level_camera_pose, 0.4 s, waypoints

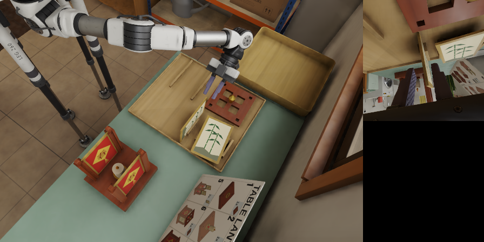R 140 772 507, -42 66 -62, 83 0 -56, 26. Base. Camera 875, 4 89 45, 100 -4 0
R535693377458566438583500444026 B500500500

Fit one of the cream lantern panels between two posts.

R529703368456564437582500443026
